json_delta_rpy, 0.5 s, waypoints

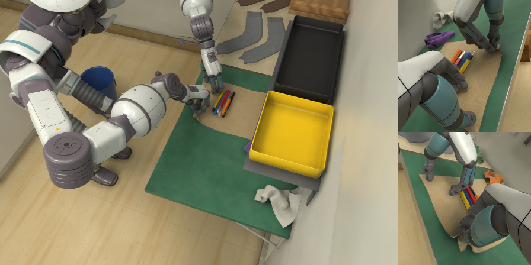R 634 7 829, 4 4 -100, 74 67 5, 0, tips 18 51 154, 30 61 154, 4 59 153. L 644 156 822, 1 -2 -100, -72 69 -2, 52, tips 21 -22 153, 30 -95 155, 6 -95 155. Base. Camera 931 -805 1918, -19 53 -83, 95 32 -1

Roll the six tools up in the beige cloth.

{"right": {"position": {"x": 0.1, "y": 0.0, "z": -0.1}, "rotation": {"roll": 0.1, "pitch": 0.0, "yaw": -0.1}, "thumb": {"thumb_x": 7.3, "thumb_y": 37.5, "thumb_z": -18.2}, "index": {"index_x": -2.5, "index_y": -24.2, "index_z": -12.1}, "middle": {"middle_x": 2.9, "middle_y": -9.8, "middle_z": -6.0}}, "left": {"position": {"x": 0.0, "y": 0.0, "z": -4.3}, "grip": 0.57, "thumb": {"thumb_x": 0.4, "thumb_y": 8.7, "thumb_z": 0.0}, "index": {"index_x": 0.0, "index_y": -7.2, "index_z": 0.0}, "middle": {"middle_x": 0.0, "middle_y": -7.3, "middle_z": 0.0}}, "base": {"forward": 0.2, "left": 0.1, "turn_left": 0.0}}
